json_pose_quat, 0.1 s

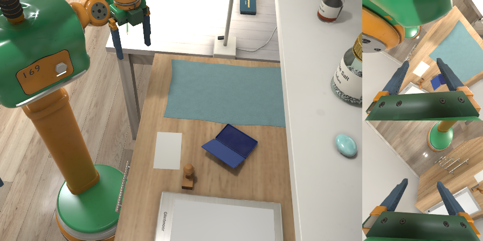R 345 -252 272, 0 0 -100, 0 100 0, 80. L 176 225 253, 3 -1 -100, 2 100 -1, 76. Camera 806 -127 892, -46 38 -81, 63 78 1
{"right": {"position": [0.345, -0.252, 0.272], "rotation": [0.001, 0.000, -1.000, 0.000], "gripper": 0.080}, "left": {"position": [0.176, 0.225, 0.253], "rotation": [0.013, 0.009, 1.000, -0.003], "gripper": 0.076}}

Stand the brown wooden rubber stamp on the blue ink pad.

{"right": {"position": [0.346, -0.252, 0.272]}, "left": {"position": [0.224, 0.219, 0.235], "rotation": [0.059, 0.044, 0.997, -0.012]}}
